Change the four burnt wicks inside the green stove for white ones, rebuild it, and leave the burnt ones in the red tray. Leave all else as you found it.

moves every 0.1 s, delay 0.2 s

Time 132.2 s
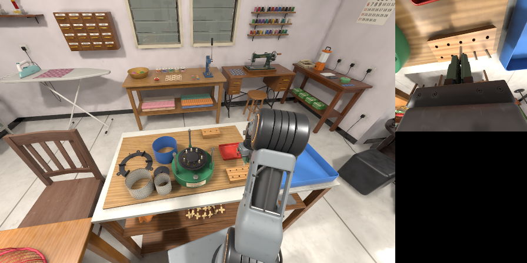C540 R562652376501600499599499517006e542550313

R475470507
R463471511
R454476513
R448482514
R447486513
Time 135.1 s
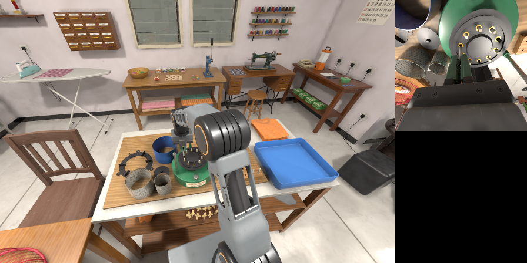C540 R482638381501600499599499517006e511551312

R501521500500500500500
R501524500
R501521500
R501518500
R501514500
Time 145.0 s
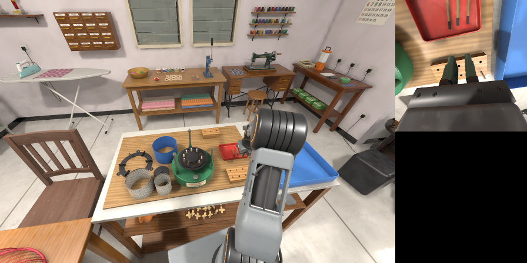C540 R565654384504597522598493517018e543550313

R517505463486500502500
R511507476487500502500
R506507486490500501500
R502504495494501500500
hold
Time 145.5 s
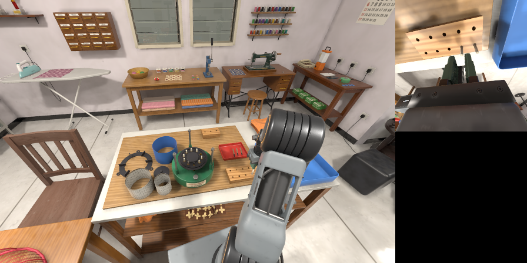C540 R572656368500600503598500518018e546549310

R500501500
hold
hold
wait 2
R500504500
R500508499
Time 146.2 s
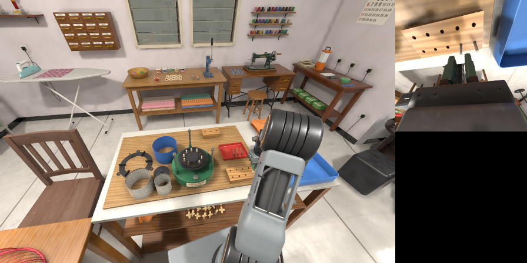C540 R572656368500600499599500517018e547550311

R500513499
R500515499500499500500
R500514500
R500510500
R500505500
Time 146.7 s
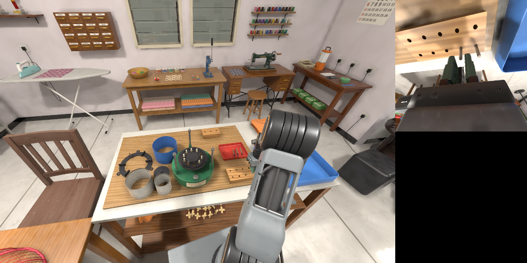C540 R572663367500600499598500518018e548552314

hold
hold
R500500500500500500482
hold
hold
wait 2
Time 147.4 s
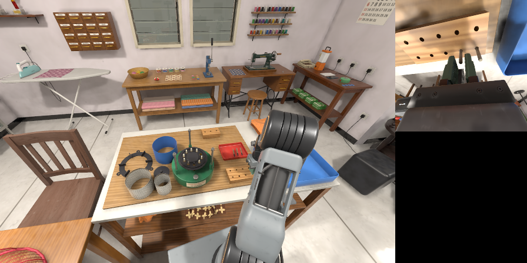C540 R572664367500600499598500518015e549553315

hold
hold
hold
R500495500
R500489500
R500481500
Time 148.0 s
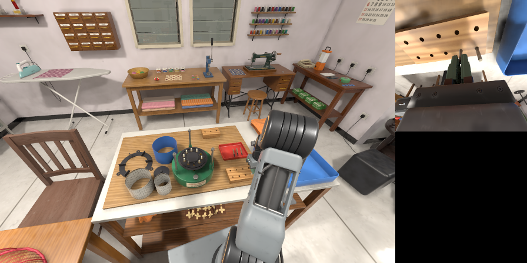C540 R572664367500600499598500518006e549553315

R499477501
R499479501
R500484500
R500492500
hold
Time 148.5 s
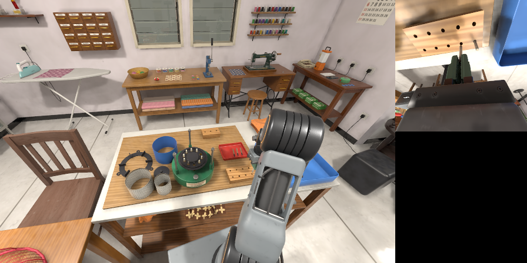C540 R572654368500600499598500518006e546549310

R500500500
hold
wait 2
R499495500
R497488501
R491478505
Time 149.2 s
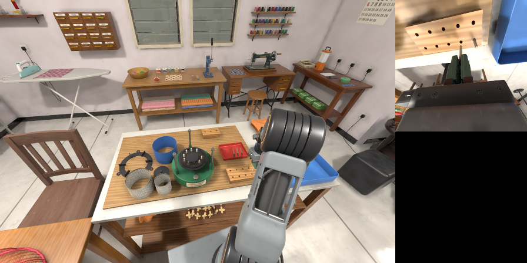C540 R572653367500600499598500518006e546548308

R483471509
R472471515
R463475519
R457480522500500501500
R455484522
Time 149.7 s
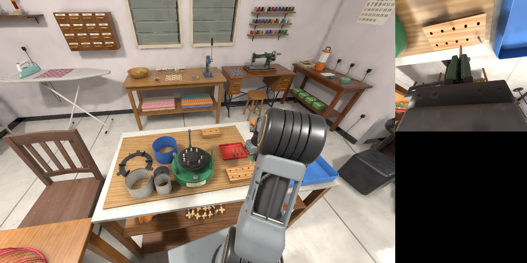C540 R565641371500600499598500517006e541545305

R453486519
R452487516
R451486513
R450486509
R450487506
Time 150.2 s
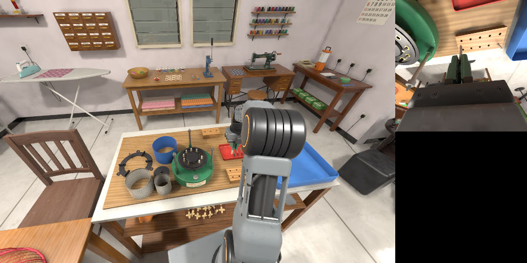C540 R539632382500600499598500517006e531545307

R449488503
R450493501
R453500500
R464512499
R477521500
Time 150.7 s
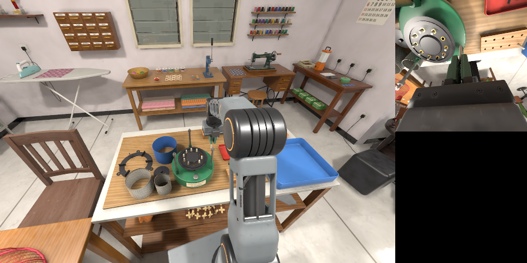C540 R515626385500600500599500517006e524545307

R490522500
R497516500
R500508499
hold
hold
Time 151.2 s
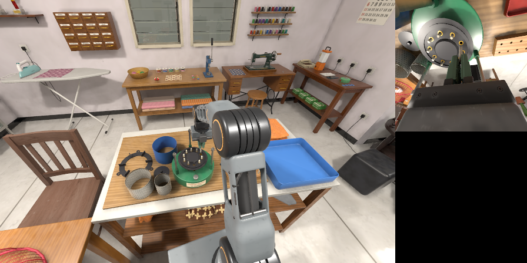C540 R504635385500600499598500517006e520548311

hold
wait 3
R500503501
R500507501
R501510501
R501512500
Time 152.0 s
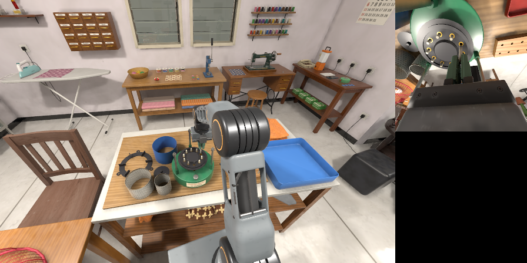C540 R504636385500600500598500517006e520548311

R500516500
R500521500
R500523500
R500521500
R500517500
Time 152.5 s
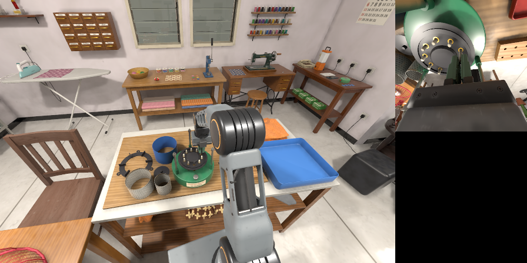C540 R504645385500600499598500517006e519551315

R500514500
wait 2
R501503500
R501502500500500500510
R500501500
hold
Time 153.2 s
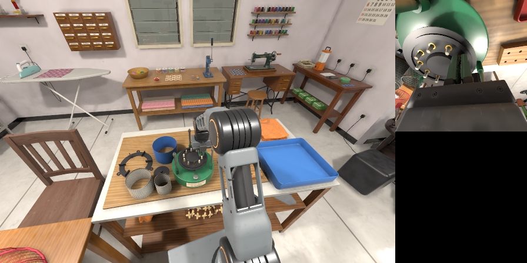C540 R504649385500600500598500517006e519552317

R500500500
hold
hold
hold
R500493500
R499486499
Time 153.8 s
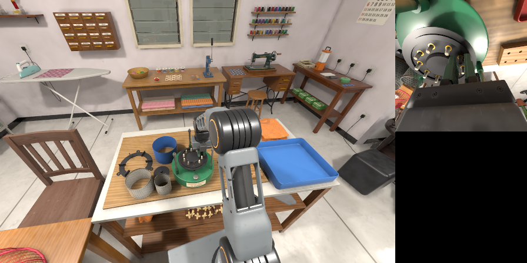C540 R504649385500600500598500517016e519552317

R495481491
R489481480
R484486469
R481492464
R485498471
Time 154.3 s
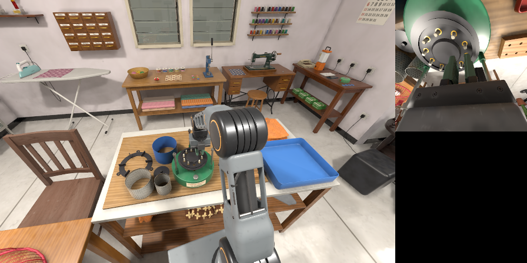C540 R500641377500600500598500518016e518546308

R490502482
R496503492
hold
hold
hold
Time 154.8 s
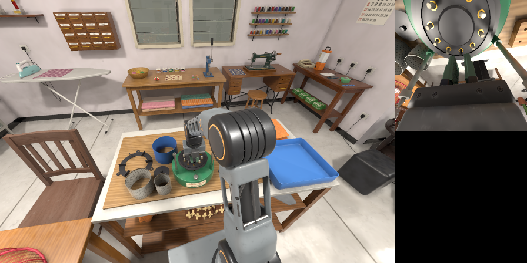C540 R495641368500600500598500517016e518544302

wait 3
R500504500
R500509500
R499514501
R500516500
R500514500
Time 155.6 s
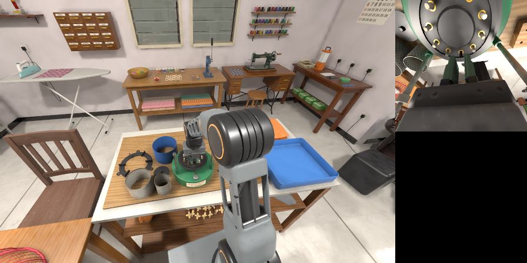C540 R495644369500600500598500517016e517544303

R500510500500500499500
R500505500
hold
hold
R500500500500500500484
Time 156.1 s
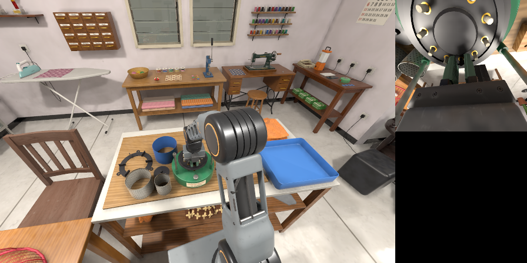C540 R495649369501600500598499517016e516546307

R500501500
hold
hold
hold
hold
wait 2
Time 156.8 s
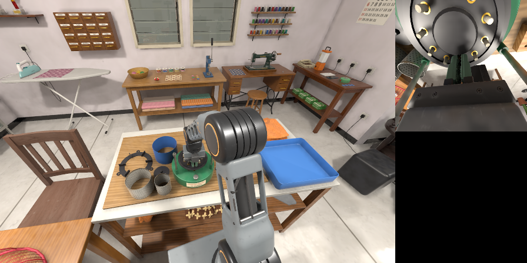C540 R495649369501600500598499517006e516546307

R500494500
R500488500
R500480500
R500474500
R500466500
R499464500
R499470500
